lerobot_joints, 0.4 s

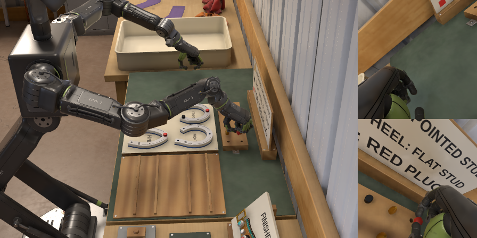R joints 73 17 -70 58 40 -68 51, 690 -126 40, 1 -1 -100, 99 -14 1, 3, tips 18 33 106, 19 58 108, 6 44 67, -10 40 59, -21 39 54. L joints 98 69 -113 97 68 -42 40, 538 380 43, 0 -2 -100, -100 1 0, 13, tips 17 -27 106, 17 -67 108, 6 -43 74, -10 -40 66, -21 -39 59. Torso joints 383. Base. Camera 483 -1626 1076, 0 84 -54, 100 -2 -4
{"right_j1.pos": 73.0, "right_j2.pos": 16.6, "right_j3.pos": -70.4, "right_j4.pos": 58.2, "right_j5.pos": 39.5, "right_j6.pos": -68.2, "right_j7.pos": 51.0, "right_grip.pos": 3, "right_thumb_x.pos": 18.0, "right_thumb_y.pos": 33.3, "right_thumb_z.pos": 106.2, "right_index_x.pos": 19.3, "right_index_y.pos": 58.4, "right_index_z.pos": 108.5, "right_middle_x.pos": 6.4, "right_middle_y.pos": 44.0, "right_middle_z.pos": 67.0, "right_ring_x.pos": -10.0, "right_ring_y.pos": 40.4, "right_ring_z.pos": 59.3, "right_little_x.pos": -21.1, "right_little_y.pos": 39.4, "right_little_z.pos": 54.1, "left_j1.pos": 98.1, "left_j2.pos": 68.9, "left_j3.pos": -113.3, "left_j4.pos": 96.9, "left_j5.pos": 68.3, "left_j6.pos": -42.0, "left_j7.pos": 39.6, "left_grip.pos": 14, "left_thumb_x.pos": 17.0, "left_thumb_y.pos": -26.9, "left_thumb_z.pos": 106.1, "left_index_x.pos": 17.2, "left_index_y.pos": -67.1, "left_index_z.pos": 107.9, "left_middle_x.pos": 6.1, "left_middle_y.pos": -43.4, "left_middle_z.pos": 73.8, "left_ring_x.pos": -9.6, "left_ring_y.pos": -40.2, "left_ring_z.pos": 66.2, "left_little_x.pos": -21.0, "left_little_y.pos": -39.3, "left_little_z.pos": 59.4, "t1.pos": 383.4, "forward.pos": 0.0, "left.pos": 0.0, "turn_left.pos": 0.0}

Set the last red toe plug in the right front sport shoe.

{"right_j1.pos": 70.4, "right_j2.pos": 22.9, "right_j3.pos": -72.4, "right_j4.pos": 83.8, "right_j5.pos": 36.5, "right_j6.pos": -81.5, "right_j7.pos": 65.2, "right_grip.pos": 0, "right_thumb_x.pos": 18.0, "right_thumb_y.pos": 42.3, "right_thumb_z.pos": 101.3, "right_index_x.pos": 20.8, "right_index_y.pos": 46.4, "right_index_z.pos": 101.5, "right_middle_x.pos": 6.4, "right_middle_y.pos": 45.0, "right_middle_z.pos": 63.1, "right_ring_x.pos": -10.0, "right_ring_y.pos": 41.4, "right_ring_z.pos": 56.4, "right_little_x.pos": -21.1, "right_little_y.pos": 40.4, "right_little_z.pos": 52.1, "left_j1.pos": 98.1, "left_j2.pos": 68.9, "left_j3.pos": -113.3, "left_j4.pos": 96.8, "left_j5.pos": 68.5, "left_j6.pos": -42.1, "left_j7.pos": 39.4, "left_grip.pos": 14, "left_thumb_x.pos": 17.0, "left_thumb_y.pos": -27.1, "left_thumb_z.pos": 106.1, "left_index_x.pos": 16.8, "left_index_y.pos": -67.4, "left_index_z.pos": 107.9, "left_middle_x.pos": 5.8, "left_middle_y.pos": -43.2, "left_middle_z.pos": 73.7, "left_ring_x.pos": -9.8, "left_ring_y.pos": -40.3, "left_ring_z.pos": 65.4, "left_little_x.pos": -20.8, "left_little_y.pos": -39.4, "left_little_z.pos": 59.1, "t1.pos": 382.7, "forward.pos": -0.1, "left.pos": -0.1, "turn_left.pos": 0.0}
